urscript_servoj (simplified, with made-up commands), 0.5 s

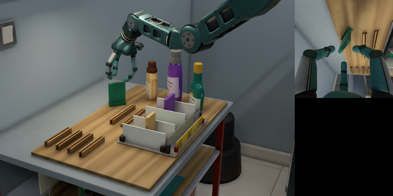R joints 49 46 55 -6 -58 -147, 513 -451 998, 27 7 -96, -27 96 0, 54, tips 0 -35 152, 31 18 153, -31 18 152. Torso joints 787. Base. Camera 490 1038 1519, -6 -92 -38, -100 6 0
servoj([0.8486, 0.7942, 0.9574, -0.1067, -1.0102, -2.5655])
rq_move(162)
set_thumb([0.000, -0.035, 0.152])
set_index([0.031, 0.018, 0.153])
set_middle([-0.031, 0.018, 0.152])
set_torso([0.787])
set_base([0.000, 0.000, 0.0000])

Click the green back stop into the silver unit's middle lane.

servoj([0.8484, 0.7990, 0.8015, -0.1206, -0.8594, -2.5435])
rq_move(186)
set_thumb([0.000, -0.027, 0.152])
set_index([0.024, 0.013, 0.153])
set_middle([-0.025, 0.014, 0.152])
set_base([0.000, 0.000, 0.0003])
